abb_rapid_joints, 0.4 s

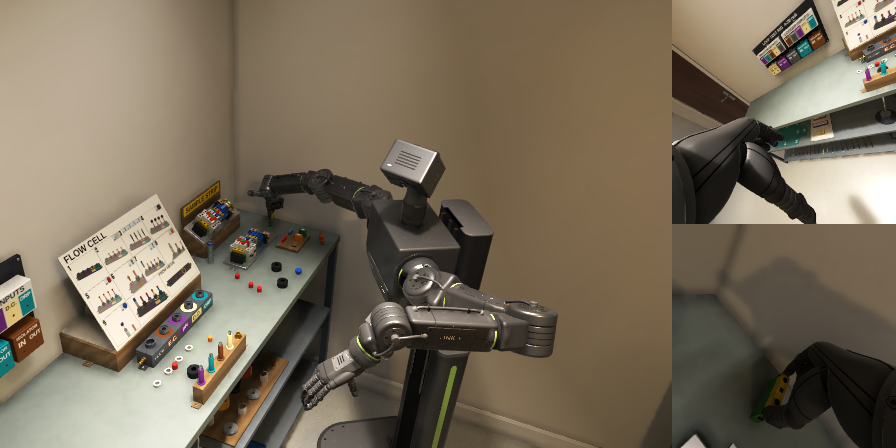R joints 65 72 -101 30 77 -56 84, 326 -804 51, 0 0 -100, -35 -94 0, 25, tips 13 12 104, 12 63 105, 5 37 58, -8 33 52, -17 33 46. L joints 52 121 -40 118 109 -57 7, 363 465 351, 0 0 -100, -100 0 0, 81, tips 13 10 103, 18 -89 104, 3 -90 105, -11 -90 102, -24 -88 86. Torso joints 731. Base. Camera 589 1232 1193, -22 -84 -49, -97 21 8
T_ROB_R: MoveAbsJ [64.8,71.5,-101.0,29.5,77.3,-55.8,83.8], vmax, fine, tool0;
T_ROB_R: g_MoveTo 25.2;
T_ROB_R: Set_thumb [12.7,12.2,104.5];
T_ROB_R: Set_index [12.5,63.2,105.0];
T_ROB_R: Set_middle [5.1,36.7,57.8];
T_ROB_R: Set_ring [-8.3,33.4,51.7];
T_ROB_R: Set_little [-17.4,33.1,46.5];
T_ROB_L: MoveAbsJ [51.5,120.8,-40.5,118.0,109.1,-57.4,7.5], vmax, fine, tool0;
T_ROB_L: g_MoveTo 80.6;
T_ROB_L: Set_thumb [12.6,10.3,103.3];
T_ROB_L: Set_index [17.8,-89.0,104.3];
T_ROB_L: Set_middle [3.3,-89.5,105.3];
T_ROB_L: Set_ring [-10.6,-90.1,102.1];
T_ROB_L: Set_little [-23.7,-87.9,85.8];
Set_torso [730.6];
Set_base [0.0,0.0,0.0];

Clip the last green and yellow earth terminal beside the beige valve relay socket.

T_ROB_R: MoveAbsJ [72.5,87.4,-100.2,59.2,64.0,-52.1,80.1], vmax, fine, tool0;
T_ROB_R: g_MoveTo 10.7;
T_ROB_R: Set_thumb [13.8,31.1,101.3];
T_ROB_R: Set_index [14.4,45.7,101.1];
T_ROB_R: Set_middle [5.2,36.7,54.1];
T_ROB_R: Set_ring [-8.3,33.4,49.4];
T_ROB_R: Set_little [-17.4,33.1,43.8];
T_ROB_L: MoveAbsJ [51.5,120.7,-40.4,117.9,109.0,-57.4,7.5], vmax, fine, tool0;
Set_base [0.0,-0.1,0.0];
